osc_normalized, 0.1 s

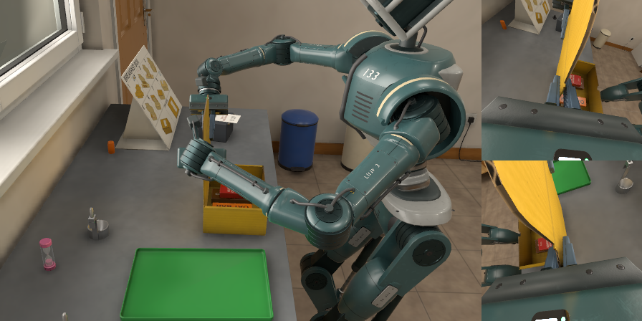R 511 -105 186, -2 70 -71, 100 0 -3, 7. L 509 76 200, -2 -87 -50, -100 2 2, 9. Base. Camera 448 1138 761, -2 -89 -46, -100 1 4

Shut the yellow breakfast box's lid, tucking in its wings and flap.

[0.003, -0.048, 0.043, -0.008, 0.000, -0.005, 0.48, 0.000, 0.000, 0.000, 0.000, 0.000, 0.000, 0.84, 0.000, 0.000, 0.000]
